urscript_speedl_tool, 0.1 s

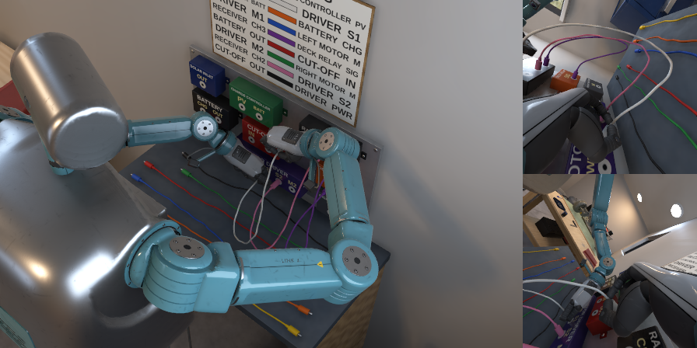R 41 1043 1003, -12 89 44, -82 -34 46, 0, tips 18 37 106, 19 53 108, 7 44 65. L 2 1232 1080, 34 92 18, -79 18 59, 0, tips 18 -36 106, 19 -53 108, 6 -45 65. Base. Camera 1308, 0 74 67, 100 0 0

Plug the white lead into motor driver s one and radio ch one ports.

speedl(in_tool([0.000, 0.000, 0.000, 0.00, 0.00, 0.00]), a=5) # right
rq_move(255) # right
set_thumb([0.000, 0.000, 0.000]) # right
set_index([0.000, 0.000, 0.000]) # right
set_middle([0.000, 0.000, 0.000]) # right
speedl(in_tool([-0.029, 0.008, 0.003, 0.00, 0.00, 0.00]), a=5) # left
rq_move(255) # left
set_thumb([0.000, 0.000, 0.000]) # left
set_index([0.000, 0.000, 0.000]) # left
set_middle([0.000, 0.000, 0.000]) # left
set_base([0.000, 0.000, 0.00])
